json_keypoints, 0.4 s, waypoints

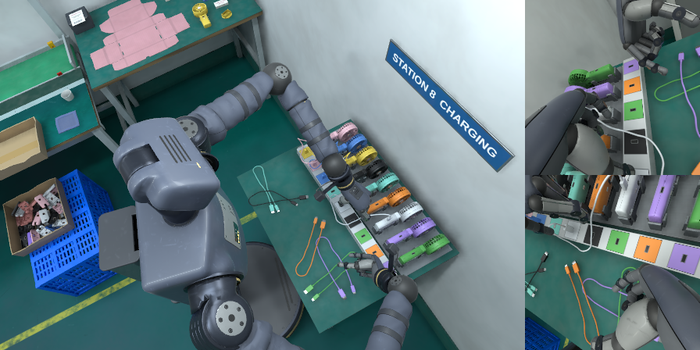R 414 -102 113, -77 46 -44, 61 34 -71, 48, tips 15 4 125, 15 90 126, 6 44 74, -10 40 66, -22 39 60. L 490 46 114, -2 -1 -100, -59 81 1, 49, tips 15 0 124, 15 -85 119, 6 -43 74, -10 -40 66, -21 -39 59. Base. Camera 234 -307 1224, -1 47 -88, 96 -25 -14
{"right": {"points": [506.2, -157.1, 165.5, 393.0, -113.2, 137.3, 434.2, -89.9, 89.0], "thumb": [15.3, 4.2, 125.0], "index": [15.2, 90.2, 126.0], "middle": [6.0, 43.6, 74.1], "ring": [-9.9, 39.9, 65.9], "little": [-21.6, 38.9, 59.5]}, "left": {"points": [492.7, 47.7, 234.0, 469.5, 74.0, 114.2, 510.0, 18.7, 113.9], "thumb": [15.4, -0.3, 124.3], "index": [15.5, -84.6, 118.8], "middle": [6.5, -43.1, 74.0], "ring": [-9.9, -40.0, 65.9], "little": [-21.1, -38.9, 59.5]}, "base": [0.0, 0.0, 0.000]}

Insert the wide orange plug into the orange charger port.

{"right": {"points": [506.2, -156.5, 165.4, 400.1, -108.7, 129.0, 427.0, -93.4, 97.3], "thumb": [15.3, 20.4, 124.4], "index": [15.2, 73.5, 125.4], "middle": [6.0, 43.6, 74.2], "ring": [-9.9, 40.5, 64.9], "little": [-21.3, 38.8, 59.6]}, "left": {"points": [424.5, 80.4, 189.5, 404.0, 88.0, 69.6, 438.0, 62.4, 69.7], "thumb": [16.4, -19.6, 106.5], "index": [17.4, -68.7, 107.6], "middle": [6.4, -43.3, 73.6], "ring": [-10.0, -39.9, 65.9], "little": [-20.8, -39.0, 59.5]}}
